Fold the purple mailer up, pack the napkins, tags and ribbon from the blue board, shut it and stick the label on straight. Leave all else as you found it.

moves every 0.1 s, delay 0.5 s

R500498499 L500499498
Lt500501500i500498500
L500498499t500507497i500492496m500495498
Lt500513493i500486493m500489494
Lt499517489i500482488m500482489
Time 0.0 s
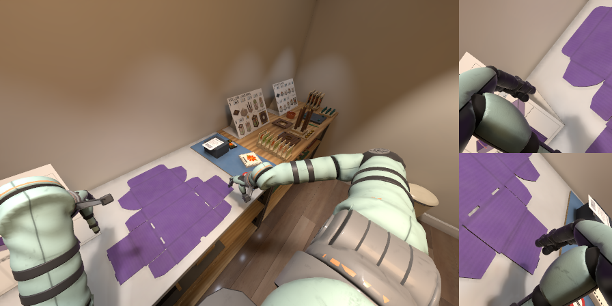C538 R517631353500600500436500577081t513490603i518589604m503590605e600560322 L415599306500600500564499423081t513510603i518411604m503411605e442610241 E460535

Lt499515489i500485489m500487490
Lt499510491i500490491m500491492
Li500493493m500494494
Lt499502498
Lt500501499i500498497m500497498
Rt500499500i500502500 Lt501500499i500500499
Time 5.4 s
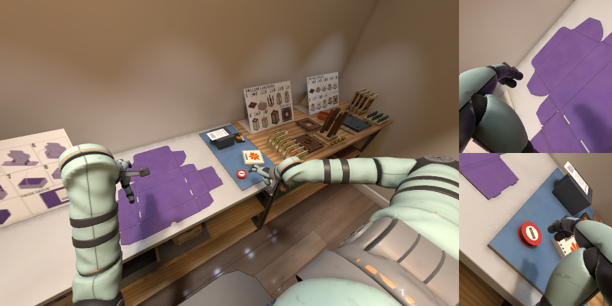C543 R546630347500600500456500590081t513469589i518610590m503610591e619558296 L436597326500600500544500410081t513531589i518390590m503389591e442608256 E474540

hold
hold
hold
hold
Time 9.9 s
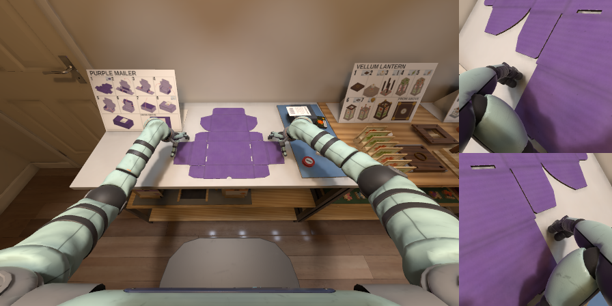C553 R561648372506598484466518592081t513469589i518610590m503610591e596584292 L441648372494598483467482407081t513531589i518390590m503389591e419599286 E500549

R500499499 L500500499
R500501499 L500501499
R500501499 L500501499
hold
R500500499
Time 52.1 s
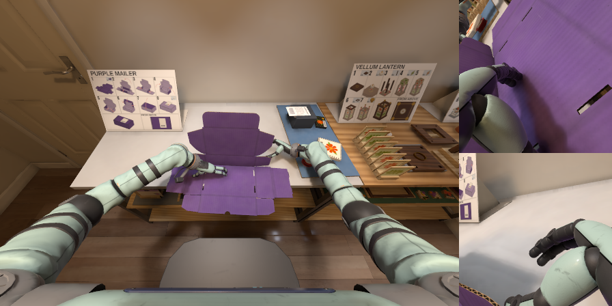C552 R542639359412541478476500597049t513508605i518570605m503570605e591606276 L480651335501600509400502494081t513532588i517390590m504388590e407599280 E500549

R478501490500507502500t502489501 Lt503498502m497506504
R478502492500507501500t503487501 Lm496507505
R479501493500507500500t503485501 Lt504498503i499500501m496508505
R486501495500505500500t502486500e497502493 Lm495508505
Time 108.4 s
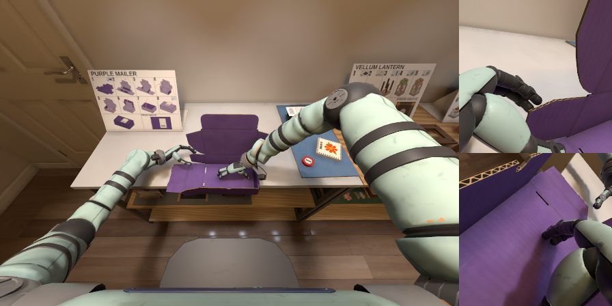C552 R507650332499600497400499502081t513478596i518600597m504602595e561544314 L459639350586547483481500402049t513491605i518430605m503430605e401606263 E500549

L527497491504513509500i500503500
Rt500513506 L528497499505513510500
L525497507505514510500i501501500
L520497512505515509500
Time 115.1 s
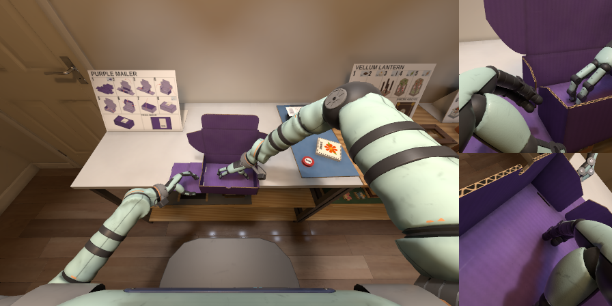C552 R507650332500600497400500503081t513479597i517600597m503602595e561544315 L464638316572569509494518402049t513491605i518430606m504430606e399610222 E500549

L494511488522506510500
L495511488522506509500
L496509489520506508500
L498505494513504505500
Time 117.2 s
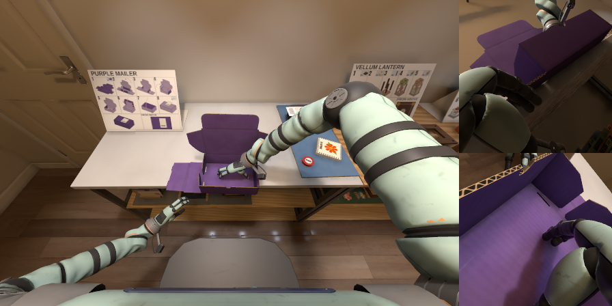C552 R507650332500600498400500503081t513479597i517600597m503602595e561544315 L454666308558557559460582460049t513491605i517430606m504430606e391604240 E500549

L504466500
L508466501m499497499
L512468502
L515470503499502500500
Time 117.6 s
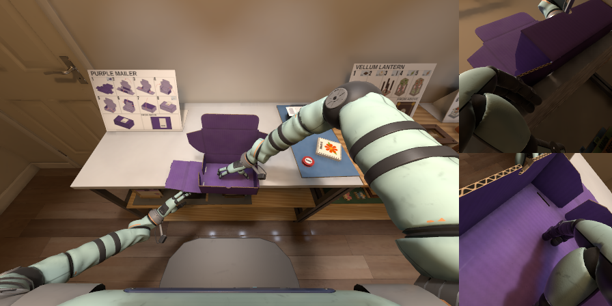C552 R507650332500600497400500503081t513479597i517600597m503602595e561544315 L454659313557557559460582459048t513491605i517430606m504431606e387601240 E500549

L513473508495508505500i501497499m500500501
L509476512492515510500m500501500
L507478516492519513500i501496499
L507480519493519514500i501496500
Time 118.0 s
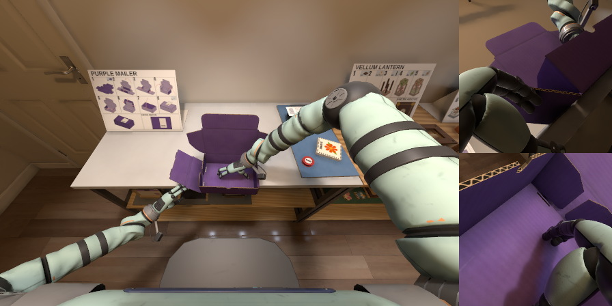C552 R507650332500600497400500503081t513479597i517600597m503602595e561544315 L456645314557557559460582459048t513491605i517432606m504430605e382595236 E500549

L506483522494519515500
L506484525496519516500
L508482527500518517500i500498500
L512482526504517517500
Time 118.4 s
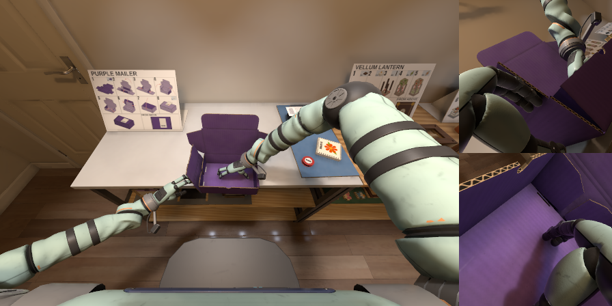C552 R507650332500600498400500503081t513479597i517600597m503602595e561544315 L462634317558568545446574460048t513491605i518431605m503429605e376582251 E500549

L520490521509513515500
L527500517512509513500
L525514514513506511500
L519525511513503509500i500496501
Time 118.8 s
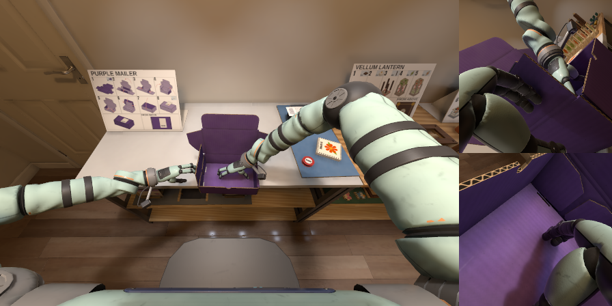C552 R507650332500600497400500503081t513479597i517600597m503602595e561544315 L464627326551582525421556475049t513491605i518429605m503430605e379559276 E500549

L511528507508501507500
L505525504504500507500
L504520502504500510500i500501500
L504516502505499513500i500503500
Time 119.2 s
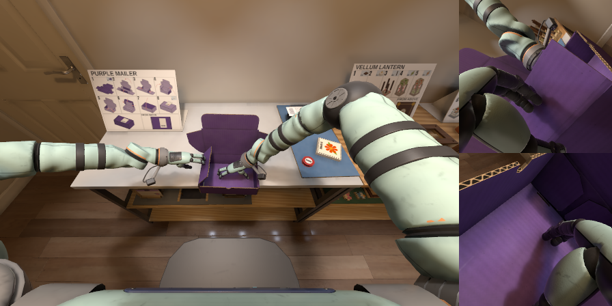C552 R507650332500600497400500503081t513479597i517600597m503602595e561544314 L471624334538588528409542494048t513491605i518431605m503430605e386552288 E500549

L502514502503499510500i501507500m501501501
Li501509501
Li501507501
L500500500i501505500
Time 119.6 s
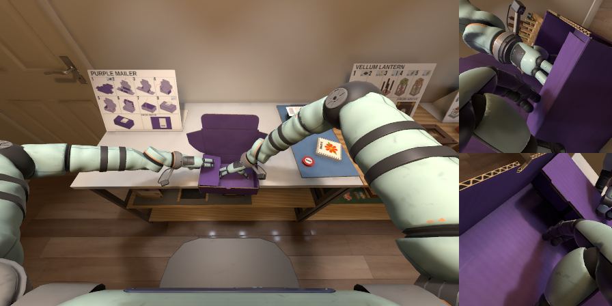C552 R507650332500600497400500503081t513479597i517600597m503602595e561544315 L477635338528588539404529502052t513491605i517424605m503429605e392560293 E500549

Li501505500
L500500501500500501500t500497500i501500500m500503500
L499501502500499504500t500496500i500498500m500505500
L499503502499499507500t500496500m500505500
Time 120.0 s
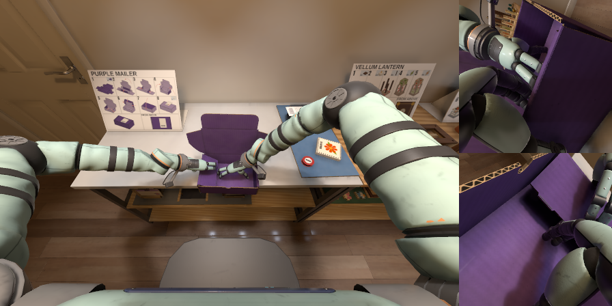C552 R507650332500600497400500503081t513479598i517599598m503603595e560543314 L477639338519588543402520503050t513491605i517428605m504429605e394560295 E500549

L499504503499499508500t500496500m500505500
L498503504500499509500t500496500m500500499
L497503502500500507500t500496500m500499500
L497503501500500505500t500496500
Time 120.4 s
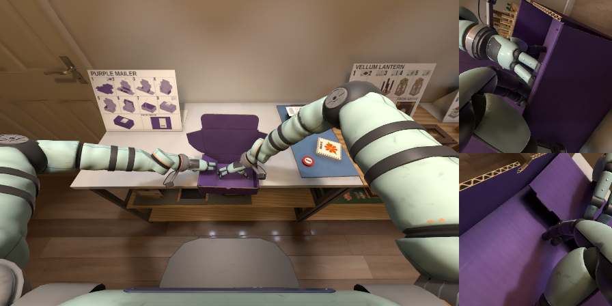C552 R507650332500600497400500502081t513479598i517599598m503603595e560543315 L477639338517589543402518502048t513490605i518429606m504431605e396559296 E500549

L497503501499500505500t500496500
L497504501499500505500t500496500
L497504501500500504500t500496500
L498503500500500504500t500496500
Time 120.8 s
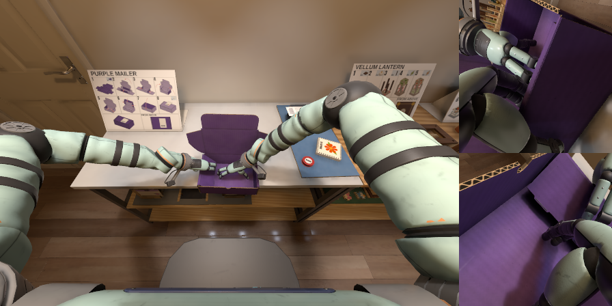C552 R507650332500600497400500502081t513479598i517599598m503603595e560543314 L476641339507590543400507501043t513486605i518427605m504432605e400554301 E500549

Lt500496500
Lt499496500
Lt499496500
Lt500496500
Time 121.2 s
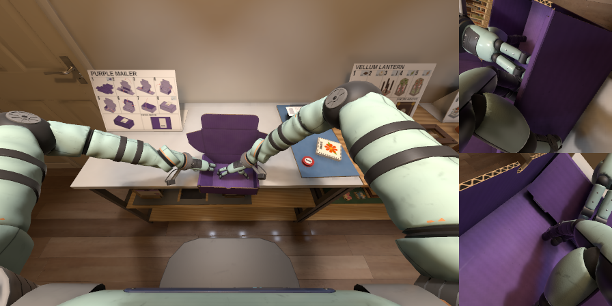C552 R507650332500600497400500502081t513479598i517599598m503603595e560543314 L475642339501591542400501501040t513482605i518427605m503431605e403551303 E500549

Lt500497500
Lt500496500
Lt500496500
L499500501500500499500t500499499
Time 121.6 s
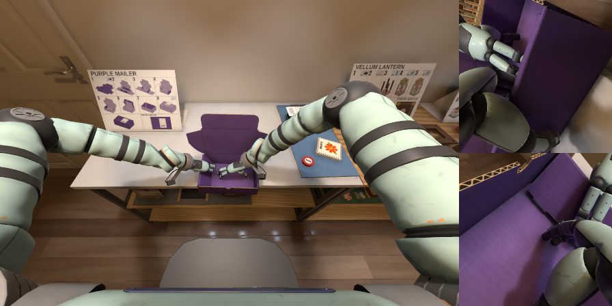C552 R507650332500600497400500502081t513479598i517599598m503603595e560543314 L474643339498591542400497501035t513477605i518427605m503431605e404550304 E500549

L499500501500500496500t501489496i500508500m500505499
L499499500500500493500t502480491i500516498m500509498
L498499500500501492500t503475489i499519498m500511498
L498499500500501492500t503476489i499514498
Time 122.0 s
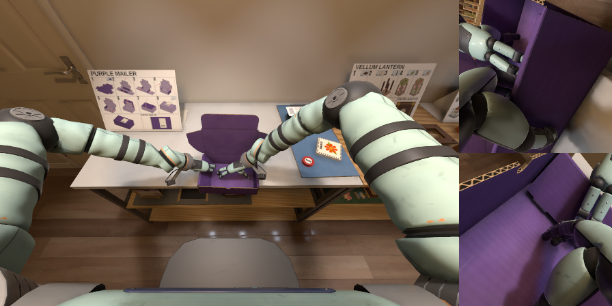C552 R507650332500600497400500502081t513479598i517599598m503603595e560543314 L474643339498591542400497501032t513474605i518427605m503431605e404550304 E500549

L500498499500500492500t503476489i499512498m500507499
L500497500500500492500m500508498
L500497500
Li500513497
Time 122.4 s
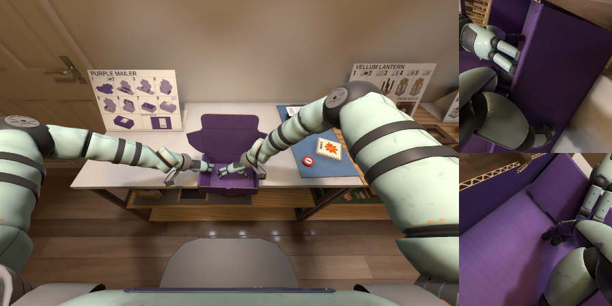C552 R507650332500600497400500502081t513479598i517599598m503603595e561543314 L474643339506590542400506502020t513469603i518436605m503437604e400555300 E500549

hold
hold
L501497500500500498500
L501496500501500497500
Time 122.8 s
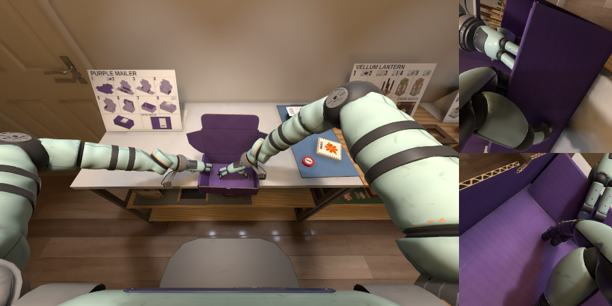C552 R507650332500600497400500502081t513479598i517599598m503602595e561543314 L473643339515590542401515502018t513467603i517436605m503437605e396559296 E500549

L501496500501499496500
L501496499500499496500
L501496499500500496500
L501495500500500496500
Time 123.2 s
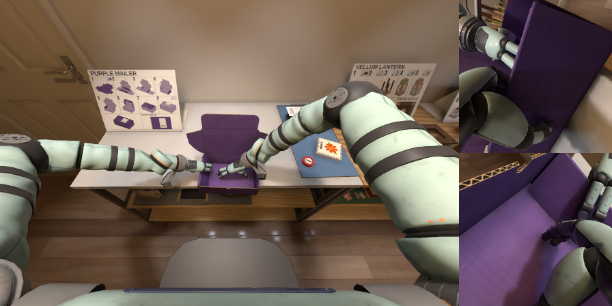C552 R507650332500600497400500502081t513479598i517599598m503602595e561543314 L473643339516589542401516502018t513467603i518437605m503437605e395560295 E500549

L500495499500500497500
L501495500501500497500
L501495500t502476488i499512497m500510497
hold
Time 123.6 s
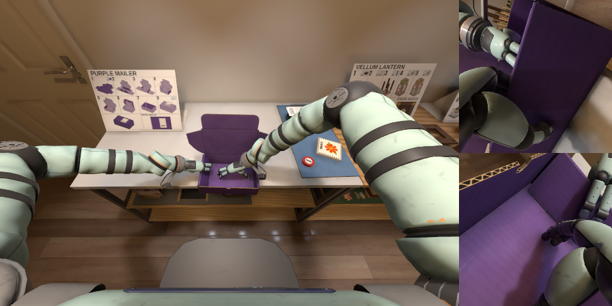C552 R507650332500600497400500502081t513479598i517599598m503602595e561543314 L473643339520588543402521502017t513468603i518438605m503438605e393563292 E500549

hold
hold
hold
L502497499500500502500t501487495i500506499m500504499
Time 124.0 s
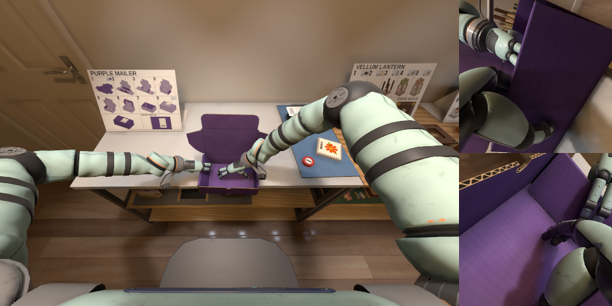C552 R507650331500600497400500502081t514479598i517599598m503602595e561543314 L473642339523587543403525502017t514468603i518438605m503438605e392565291 E500549

L504498499499500504500t500500499i501500500m500501500
L505498499499500505500t500501500i500499500m500499500
L505500500499500507500t500500499i500497500m500497500
L505503500499500508500t500499499i499497500m500497500
L504505500500500508500t500499499i500497500m500497500
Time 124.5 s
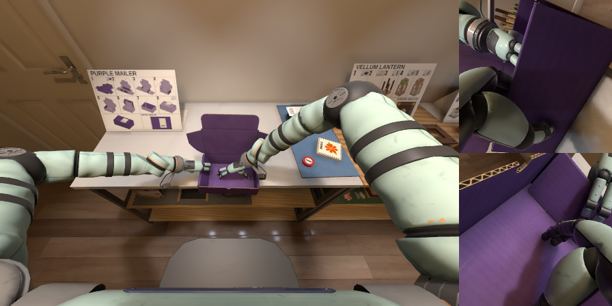C552 R507650332500600497400500502081t514479598i517599598m503602595e561543314 L473642339522587543403524502017t514468604i518439605m503439605e392565291 E500549

L503507499499500508500t500497499i500498500m500497500
L503508500499500508500m500498500
L502505500499500506500t501494499
Lm500501500
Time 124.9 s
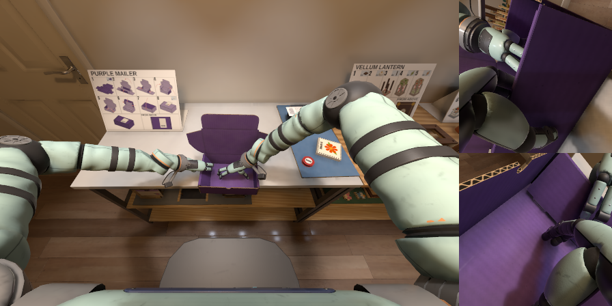C552 R507650332500600497400500502081t513479598i517599598m503603595e561544314 L475643340513589543401514502026t514475604i518436605m503437605e397559297 E500549

Lt502492498m500502500
L500502500500500500500t502491498m500504500
Lt502490498i500501500
Lt502490498m500503500
